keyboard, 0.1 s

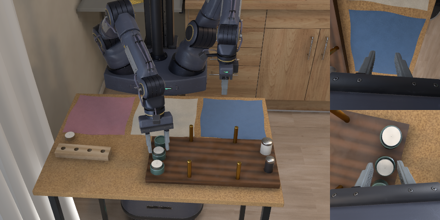R -53 957 1028, 6 96 -27, -98 0 -20, 50. L 198 880 1269, 0 100 0, 10 0 100, 41. Base. Camera 1026, -2 61 79, 100 3 0

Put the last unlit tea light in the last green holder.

R> a3 r10 w2
